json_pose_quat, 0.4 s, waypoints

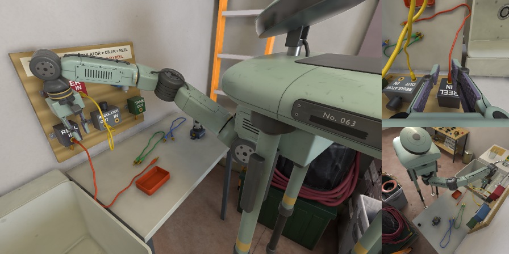R 631 448 240, 16 -11 -98, -23 96 -14, 27. Base. Camera -76 476 577, 70 -52 -49, -60 -80 -1
{"arm": {"position": [0.631, 0.448, 0.240], "rotation": [0.074, -0.123, 0.988, -0.063], "gripper": 0.027}, "base": [0.000, 0.000, 0.000]}

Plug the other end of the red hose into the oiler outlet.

{"arm": {"position": [0.528, 0.365, 0.276], "rotation": [0.052, 0.113, 0.992, 0.006]}}
